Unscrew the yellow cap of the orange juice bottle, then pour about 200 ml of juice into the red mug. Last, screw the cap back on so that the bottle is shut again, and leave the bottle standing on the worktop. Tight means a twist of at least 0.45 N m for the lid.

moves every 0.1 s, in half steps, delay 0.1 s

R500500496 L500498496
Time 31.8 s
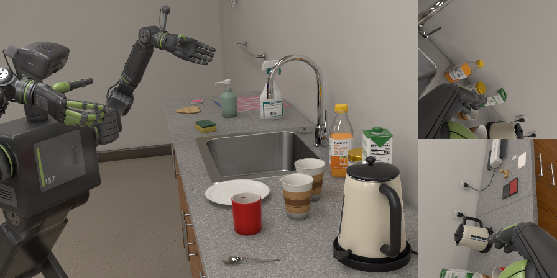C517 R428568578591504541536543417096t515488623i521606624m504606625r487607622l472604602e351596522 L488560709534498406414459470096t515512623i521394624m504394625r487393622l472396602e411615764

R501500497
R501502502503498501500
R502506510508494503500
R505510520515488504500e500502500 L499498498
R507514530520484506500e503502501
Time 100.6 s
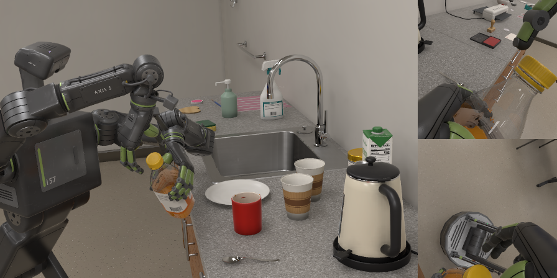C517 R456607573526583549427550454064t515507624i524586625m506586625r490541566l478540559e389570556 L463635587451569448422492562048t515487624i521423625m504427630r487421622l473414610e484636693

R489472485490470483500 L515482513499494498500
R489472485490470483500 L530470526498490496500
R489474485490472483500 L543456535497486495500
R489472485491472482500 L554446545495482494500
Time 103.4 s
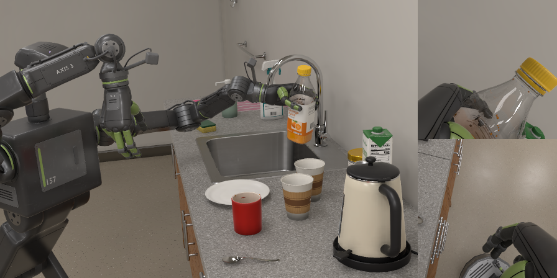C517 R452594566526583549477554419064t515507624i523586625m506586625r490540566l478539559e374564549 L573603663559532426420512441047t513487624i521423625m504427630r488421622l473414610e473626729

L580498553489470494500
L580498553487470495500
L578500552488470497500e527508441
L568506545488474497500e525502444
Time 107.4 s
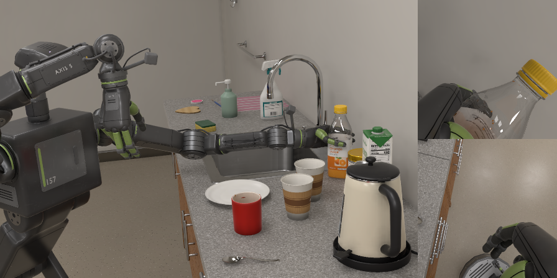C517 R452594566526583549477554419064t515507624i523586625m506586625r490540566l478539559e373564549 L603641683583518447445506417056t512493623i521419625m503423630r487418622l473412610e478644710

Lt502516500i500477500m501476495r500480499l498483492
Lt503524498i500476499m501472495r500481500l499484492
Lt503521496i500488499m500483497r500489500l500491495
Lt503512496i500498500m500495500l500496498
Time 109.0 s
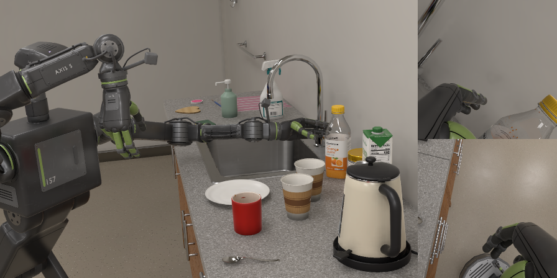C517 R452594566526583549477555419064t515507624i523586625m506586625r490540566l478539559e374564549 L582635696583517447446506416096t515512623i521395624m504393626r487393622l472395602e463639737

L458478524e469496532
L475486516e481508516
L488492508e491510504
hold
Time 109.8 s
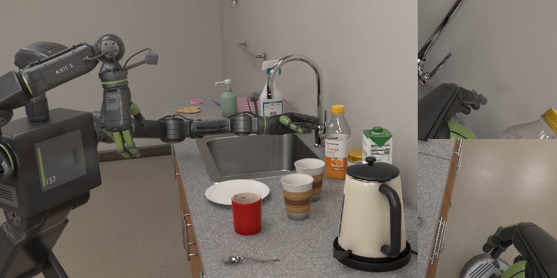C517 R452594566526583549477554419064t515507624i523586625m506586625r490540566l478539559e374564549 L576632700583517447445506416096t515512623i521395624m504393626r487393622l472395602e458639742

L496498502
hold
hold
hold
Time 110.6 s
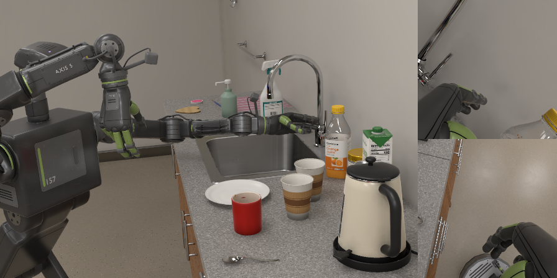C517 R452594566526583549477554419064t515507624i523586625m506586625r490540566l478539559e374564549 L576632700583517447445506416096t515512623i521395624m504393626r487393622l472395602e458639742

hold
hold
hold
hold
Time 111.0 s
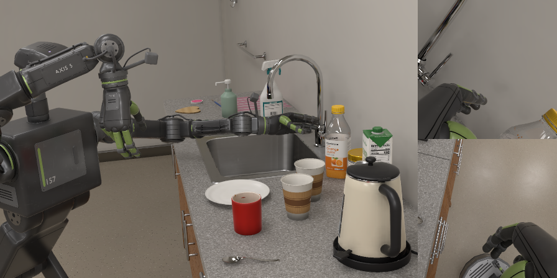C517 R452594566526583549477554419064t515507624i523586625m506586625r490540566l478539559e374564549 L576632700583517447445506416096t515512623i521395624m504393626r487393622l472395602e458639742

hold
hold
hold
hold
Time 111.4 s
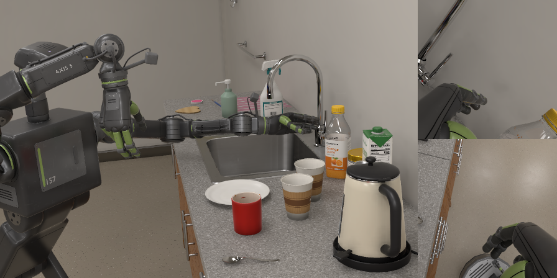C517 R452594566526583549477554419064t515507624i523586625m506586625r490540566l478539559e374564549 L576632700583517447445506416096t515512623i521395624m504393626r487393622l472395602e458639742

done
